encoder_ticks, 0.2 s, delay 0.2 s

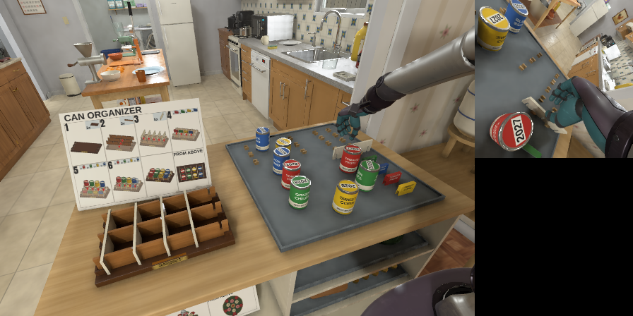R joints 33 33 14 91 13 21 -46, 620 -191 106, 3 -17 -99, 99 15 0, 21, tips 15 29 124, 21 65 125, 4 65 126, -13 65 121, -28 67 109. Torso joints 672. Base. Camera 32 382 528, 79 -22 -57, -30 -95 -5
2424,2423,2205,3079,2194,2289,1522,21,15,29,124,21,65,125,4,65,126,-13,65,121,-28,67,109,672,0,0,2048

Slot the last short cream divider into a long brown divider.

2438,2478,2225,3101,2196,2215,1497,22,15,29,124,21,65,125,4,65,126,-13,65,121,-27,67,109,672,0,0,2048
